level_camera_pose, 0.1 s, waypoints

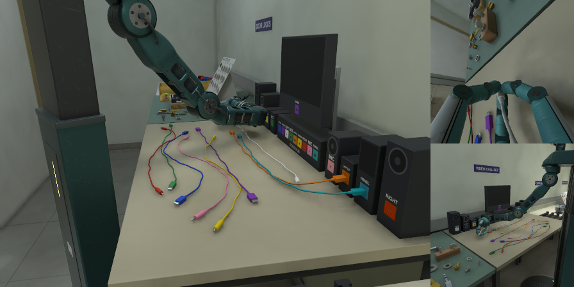R 12 315 1375, -54 46 70, 28 89 -37, 5, tips 0 -11 151, 6 4 151, -12 7 152. Base. Camera 1210, -1 30 95, 100 3 0
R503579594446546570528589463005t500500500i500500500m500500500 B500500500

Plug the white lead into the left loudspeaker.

R503578594447546571528589463000t499511494i487495493m517489489
